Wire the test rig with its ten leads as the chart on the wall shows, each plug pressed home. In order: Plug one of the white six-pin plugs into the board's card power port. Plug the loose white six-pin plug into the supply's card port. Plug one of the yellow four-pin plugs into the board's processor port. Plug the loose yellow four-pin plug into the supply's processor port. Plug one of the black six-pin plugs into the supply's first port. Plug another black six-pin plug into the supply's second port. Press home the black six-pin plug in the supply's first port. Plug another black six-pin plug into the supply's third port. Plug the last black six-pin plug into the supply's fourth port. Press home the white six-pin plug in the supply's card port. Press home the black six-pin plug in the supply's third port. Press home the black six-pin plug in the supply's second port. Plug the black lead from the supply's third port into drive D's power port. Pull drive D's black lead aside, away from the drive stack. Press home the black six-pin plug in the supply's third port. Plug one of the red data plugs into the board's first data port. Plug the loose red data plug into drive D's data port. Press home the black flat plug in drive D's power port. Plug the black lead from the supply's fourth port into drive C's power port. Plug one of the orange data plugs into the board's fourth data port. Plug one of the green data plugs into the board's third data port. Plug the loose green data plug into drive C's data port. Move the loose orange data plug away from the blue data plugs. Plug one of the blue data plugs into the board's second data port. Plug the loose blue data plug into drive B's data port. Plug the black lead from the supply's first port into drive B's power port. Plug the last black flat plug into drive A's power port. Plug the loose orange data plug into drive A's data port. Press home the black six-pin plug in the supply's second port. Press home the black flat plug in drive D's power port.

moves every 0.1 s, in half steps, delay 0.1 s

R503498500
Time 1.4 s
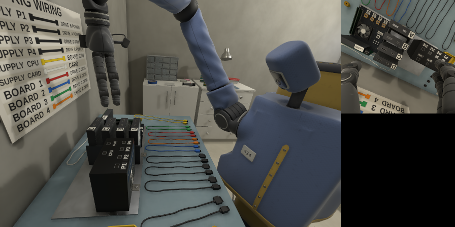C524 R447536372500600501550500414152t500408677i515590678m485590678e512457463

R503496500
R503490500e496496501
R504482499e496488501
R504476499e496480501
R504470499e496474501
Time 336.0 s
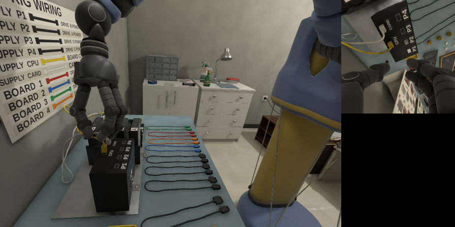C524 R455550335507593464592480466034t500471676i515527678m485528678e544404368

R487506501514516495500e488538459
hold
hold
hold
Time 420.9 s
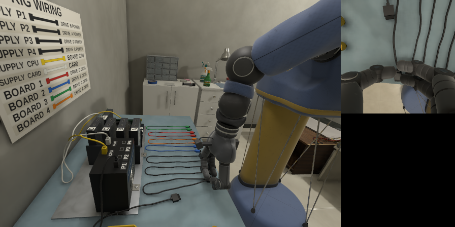C524 R537597347495600500486500599003t500485659i515506658m485515661e620442314

hold
Rt500511494i500494498m500488494
hold
Rt500512493i500494497m500487493
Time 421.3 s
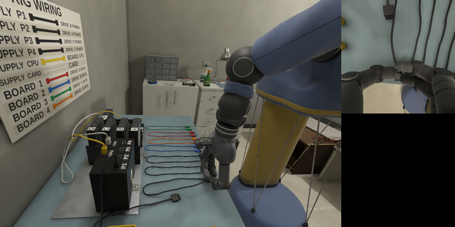C524 R537597347495600500486500599002t500485659i515505659m485515662e620442314

Rt500513492i500493496m500486493
hold
Rt500514491m500485492
hold
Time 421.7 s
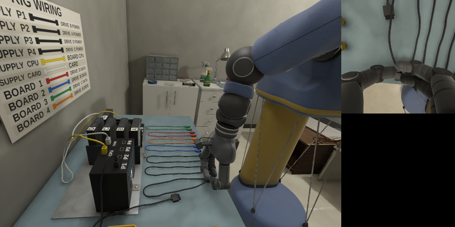C524 R537597347495600500486500599001t500486659i515504659m485515662e620442314

R504498499t500515491i500493496m500484492
R510504479
R515510458500498500500
R518512449
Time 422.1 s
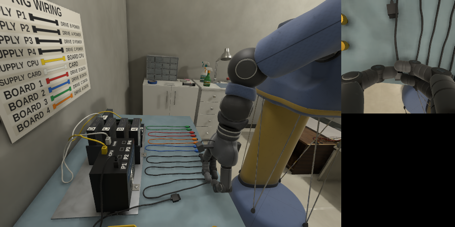C524 R538598343495600499485500599000t500488659i515501657m485516664e621443313

R516514454i500495497m500481489
R510516473e499518496
R504518490e487516498
R501512499e487514498
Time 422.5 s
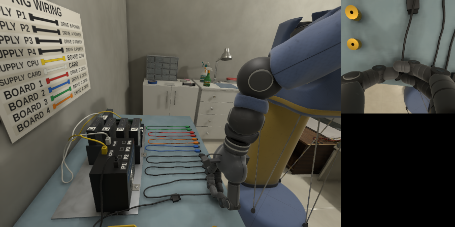C524 R540602335495600500485499599000t500490657i515500656m485517665e626445312

Re493510498
hold
hold
Rt500509495i500498499m500483489
Rt500499499i500508502m500492493
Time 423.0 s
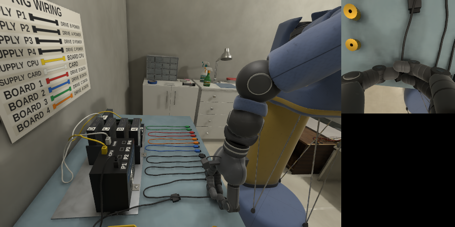C524 R540603335495600500485499599000t500490656i515500656m485517665e625446312

Rt500488503i500518504m500503495
Rt500485503i500516503m500507496
Rt500486502i500516502m500508497
Rt500494500m500505500
